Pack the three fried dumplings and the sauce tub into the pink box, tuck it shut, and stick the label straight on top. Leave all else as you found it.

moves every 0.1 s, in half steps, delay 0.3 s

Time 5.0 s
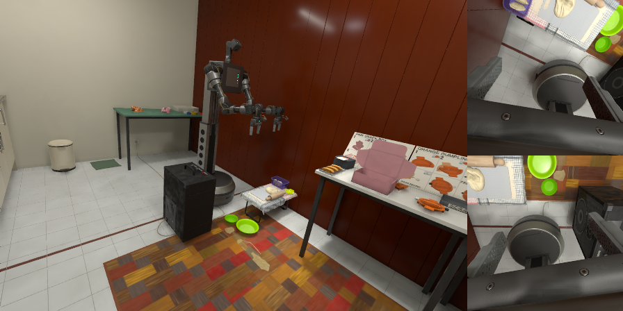C519 R555591683500600500441500419110e491549725 L626598792500600500441500419110e561553831

hold
R500500500500510500500
R500500500500526500500
R500500500500554500500
R500500500500584500500
R498500500500606500500
R498500500500614500500
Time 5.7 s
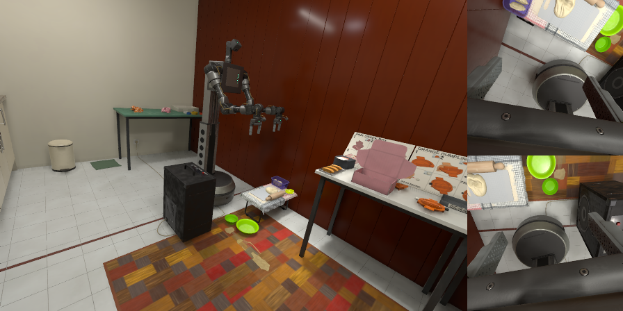C519 R555591683500600500432500427110e491549725 L626598792500600500441500419110e561553831

R500500500500614500500
R500500500500612500500
R500498500500592500500
R500498500500566500500
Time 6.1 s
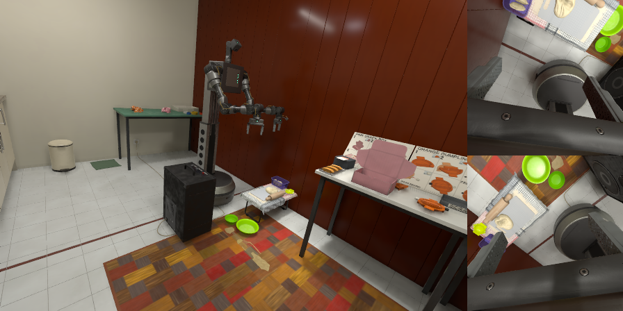C519 R555591683500600500400500502110e490549723 L626598792500600500441500419110e561553831

R500498500500536500500
R500500500
R500500500500502500500
hold
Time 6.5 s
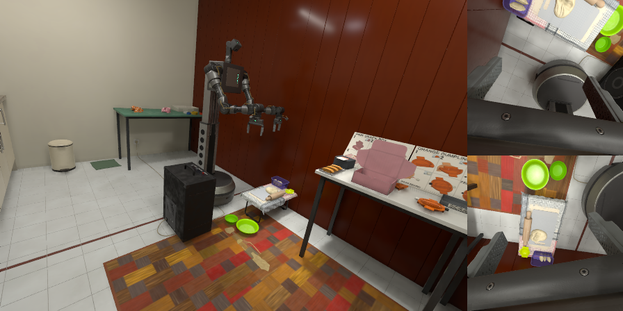C519 R554591683500600500413500549110e490549722 L626598791500600500441500419110e561553831

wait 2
B500500497
B500500491
B500500484
B500500478
R498500499 B500500472
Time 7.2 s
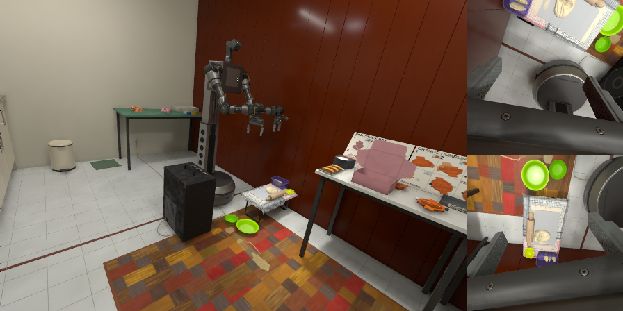C519 R554591682500600500414500552110e489548721 L626598791500600500441500419110e561553830

B500500466
L500498498 B500500460
B500500455
R498500499 L498500499 B500500450
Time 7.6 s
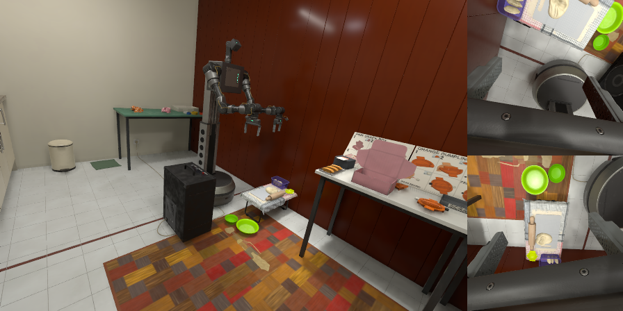C519 R544591677500600500418500557110e481548720 L624598780500600500436500424110e562553823

L498500499 B500500444
B500500439
B500500435
B500500432
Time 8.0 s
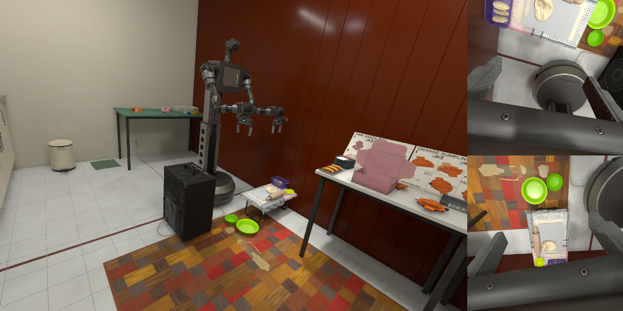C519 R525591668500600500427500568110e467548719 L617598759500600500426500433110e562553810

B500500428
R498500500500502500500 B500500424
L498500500 B500500421
L498500499 B500500417
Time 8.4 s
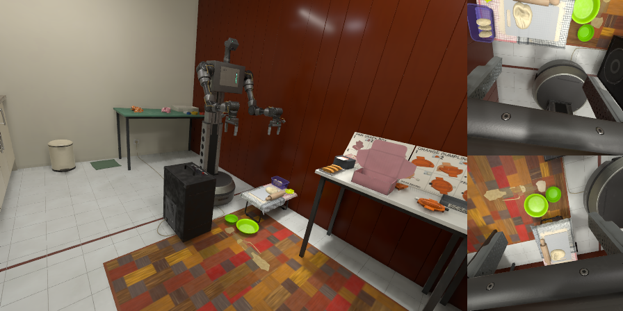C519 R495591660500600500441500581110e448548722 L604598732500600500414500449110e559553792

B500500416
B500500413
B500500413
B500500412
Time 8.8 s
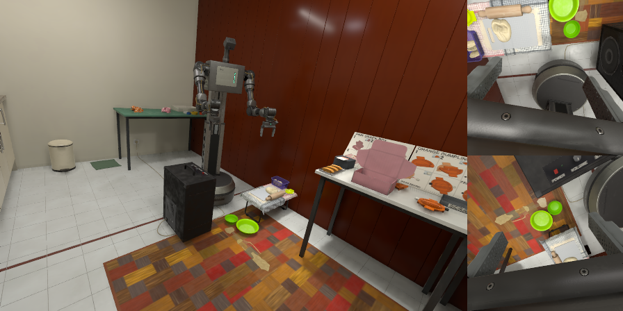C519 R458591658500600500462500593110e427549729 L580598703500600500405500470110e551553771

B500500411
B500500410
B500500412
B500500411
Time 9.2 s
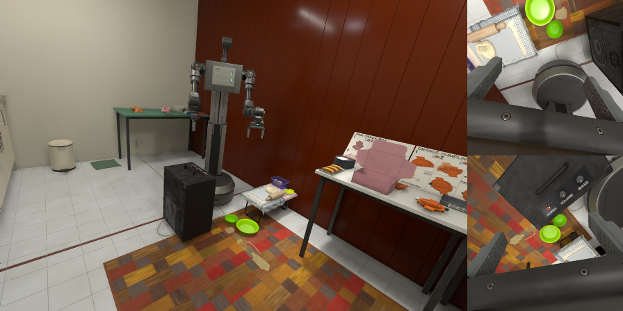C519 R419591666500600500487500599110e406549743 L548598678500600500400500495110e537553752

R500498502 B500500412
B500500416
B500500417
B500500420
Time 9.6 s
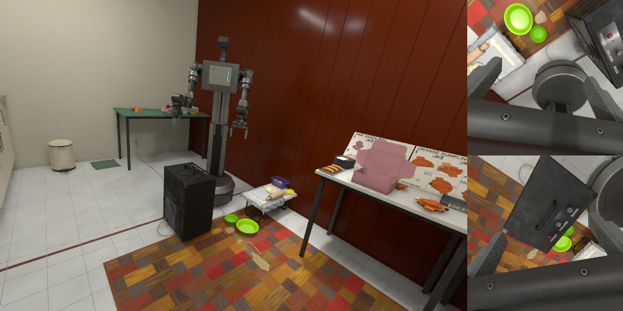C519 R382591684500600500513500599110e390549762 L510598663500600500402500521110e518553737

B500500422
B500500426
B500500430
B500500434
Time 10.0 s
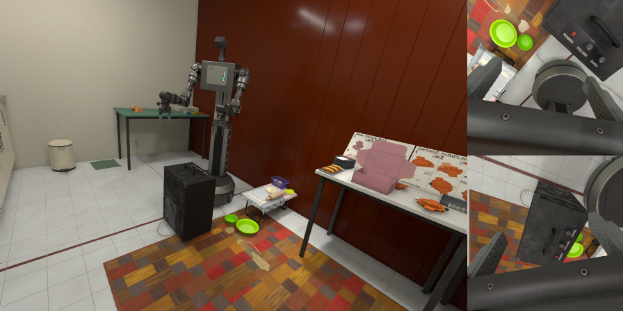C519 R353591709500600500536500593110e380549782 L473598657500600500410500543110e498553728

R502500500 B500500438
L502500500 B500500443
B500500447
L502500500 B500500454
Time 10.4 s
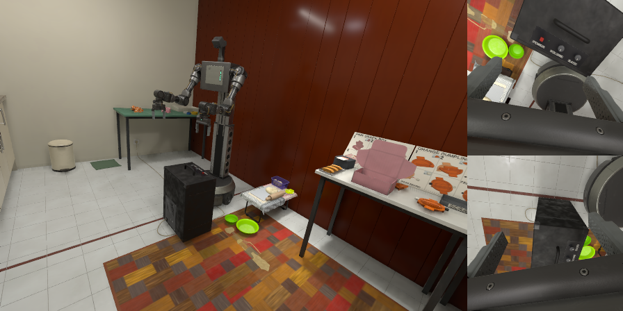C519 R334591734501600500554500584110e375549800 L441598660500600500420500561110e481553724

R501498498 B500500459
L502498500 B500500465
B500500470
L502500500 B500500476
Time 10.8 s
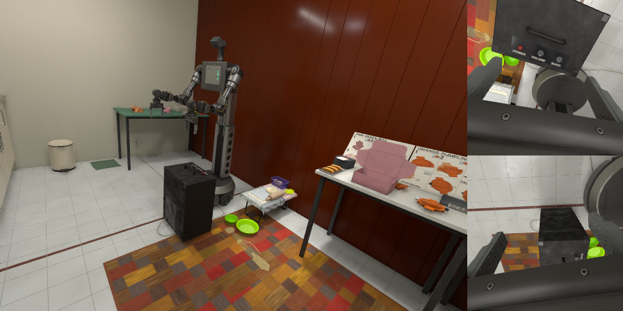C519 R324591755500600500566500575110e374549813 L419598666500600500430500572110e468553723

B500500483
R501500498500498500500 L504500499 B500500489
hold
hold
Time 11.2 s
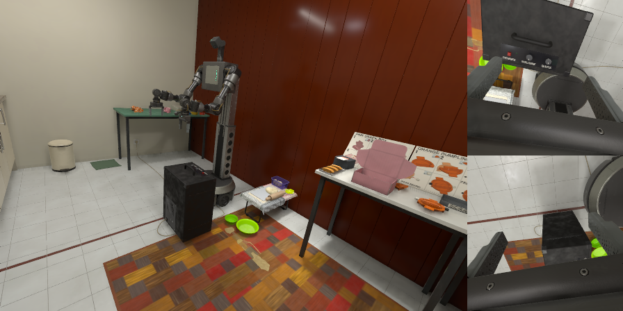C519 R320591767500600500572500570110e374548820 L407598671500600500436500577110e461553723

hold
B500500500
hold
Le492496500
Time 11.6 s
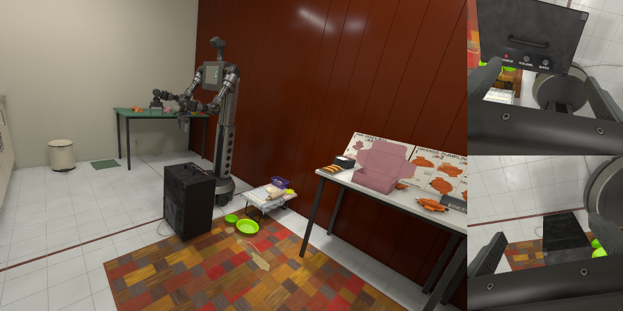C519 R319591769500600500572500569110e374548821 L405598671500600500437500578110e461553724

hold
R500500500500498502470 L500500500498500500460e489496498
R495502497503486512500 L505506497491504498460
R488504493504472524500 L507510496482510494460
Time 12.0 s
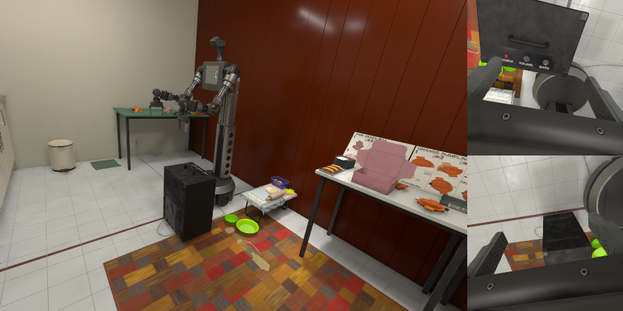C519 R319591769500600500572500569110e374548821 L405598671500600500438500578110e460553724

R485504489504462532500 L509512496476514493460
R485504487504456534500 L505510497474516496473
R481500482504452536500 L501510498473518498500
R477496475503448540500 L498508499471522501500
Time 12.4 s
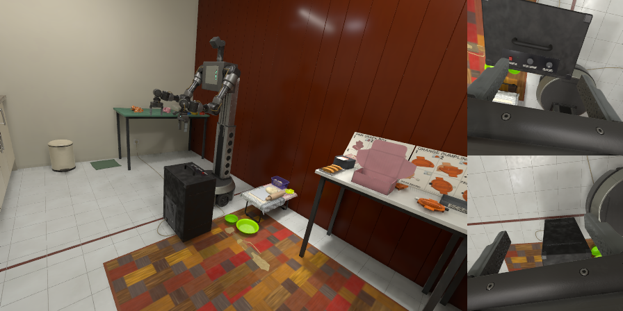C519 R318591768492600501565504576093e374549823 L406599671502600494440506580086e461553723

R478494466502440543500 L493506504470526503500
R480490460500434545500 L490502509470530505500
R483482453501426549500 L489500513471534507500
R486478448500418551500 L490498517473538508500
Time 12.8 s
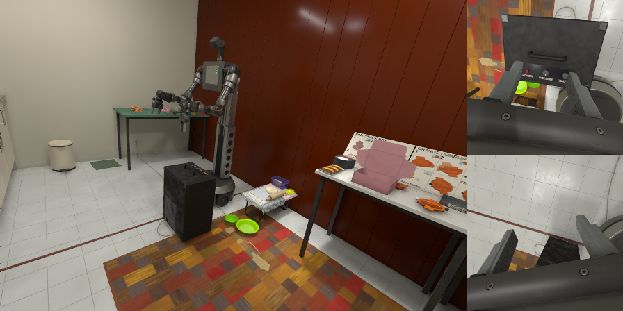C519 R314591764467594497534515593080e372551831 L406601670502597474451524584059e471555718

R491474445500410551500 L493496524478544509500
R497470445500406551500e458480566 L499494531484546510500
R506466447500402551500e448470568 L508492535492548508500
R514464456499400548500e443460563 L521492536497546505500
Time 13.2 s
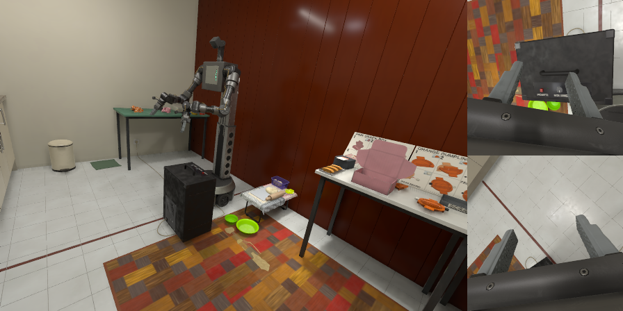C519 R310588755444579475479516596080e367551842 L404601673490589455470540586059e484552708

R523464468500396545500e438450558 L534488537504544501500
R529462483502396543500e432440551 L544484537510540498500e553508514
R533462498501404537500e433434539 L551482533515532494500e529518526
R533462509501410531500 L554480530517526492500e504504507
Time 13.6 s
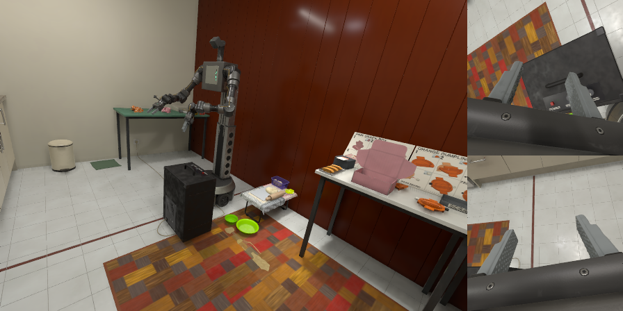C519 R312582744450560438421497561080e358546854 L406600680471584454496547588059e496547698

R535460516500416525500 L553476533518522488500e486464450
R534458523499420521500 L553474533517520486500e482410391
R537458526498424519500 L556472530518516481500e478378372
R540454530496424517500 L560472535522514478500e473374385
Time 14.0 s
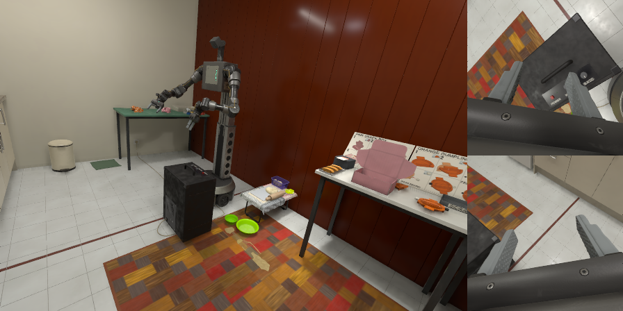C519 R319574743492551415405470491080e342530863 L417596688464589472521537590059e503546697

R540454530495430514500 L556468538519512477500e465388414
R536454529496436511500 L552466537517512477500e462400435
R533456527498442509500 L545464534513512478500e459410448
R530460524497448507500 L540468530511510479500e458424461
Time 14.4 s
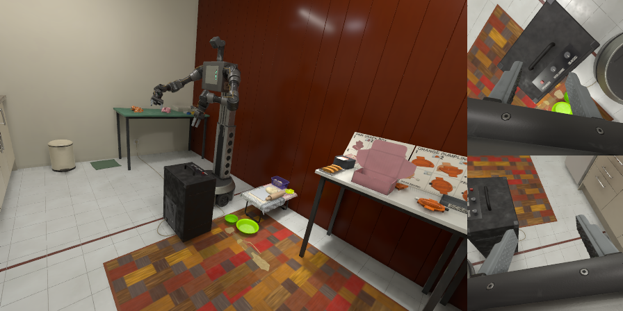C519 R327566749530551419427458446080e333517860 L428590696473595487536522591059e499523675

R527464518497454507500 L536470522508510480500e456432471
R523466517499458506500 L533472519506510480500e457436475
R520468516501462506500 L532472515504508483500e458438481
R516470515501466504500 L530472513504508483500e461442485
